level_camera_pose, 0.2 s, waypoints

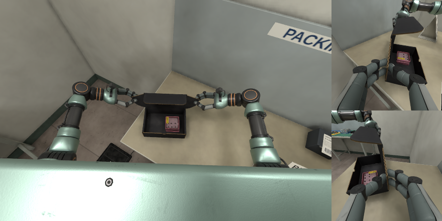R 160 617 376, -88 43 21, 24 0 97, 0, tips 0 -7 145, 12 7 146, -12 8 147. L -161 615 392, 89 43 13, 14 -1 -99, 0, tips 0 9 145, 12 -5 146, -12 -6 146. Base. Head 2 62. Camera 1593, 0 89 46, 100 0 0
R540654344412543521524500597000t500500500i500500500m500500500 L460654348589543513514499401000t500500500i500500500m500500500 B500500500 E500500

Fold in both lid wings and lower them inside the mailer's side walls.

R539654341419543540545500589000t500513493i500489495m500488494 L460654345584543532536499407000t500487494i500511495m500511495
